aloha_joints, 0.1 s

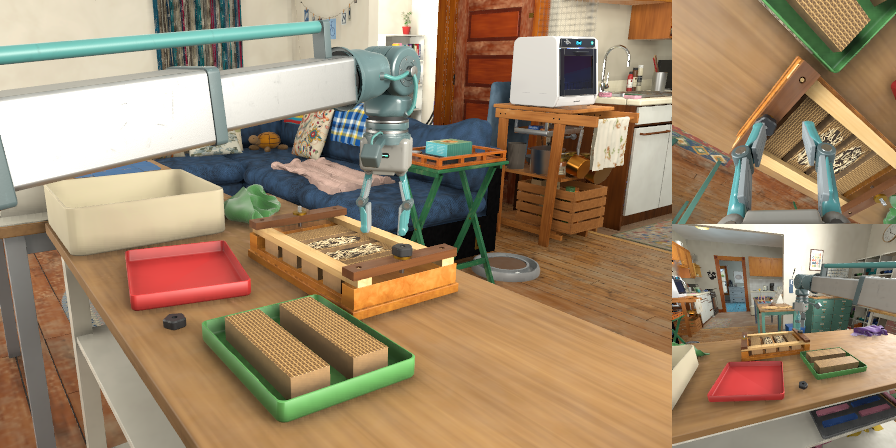R joints -12 95 197 196 0 -96 151, 878 184 934, 0 0 -100, -66 75 0, 44. Torso joints 591. Camera 332 -503 1179, 53 80 -27, 83 -55 0
[-0.218, 1.665, 0.197, 0.196, 0.004, -1.668, 2.642, 0.46, 0.591]

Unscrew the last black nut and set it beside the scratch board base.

[-0.200, 1.670, 0.209, 0.208, 0.005, -1.672, 2.877, 0.46, 0.591]
